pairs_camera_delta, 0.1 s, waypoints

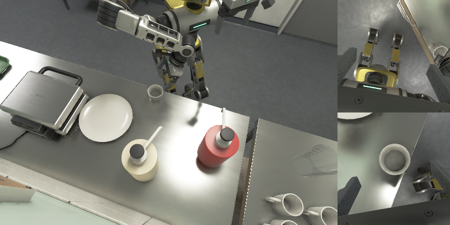R -27 -162 896, -46 43 78, -25 -90 35, 110. L 226 -311 692, -2 44 90, -90 39 -21, 110. Camera 1758, 2 -44 -90

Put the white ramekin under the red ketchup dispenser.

R: position x=-1 y=+25 z=+35 rotation rx=-4.6 ry=+4.6 rz=+15.8 | L: position x=+0 y=+0 z=+0
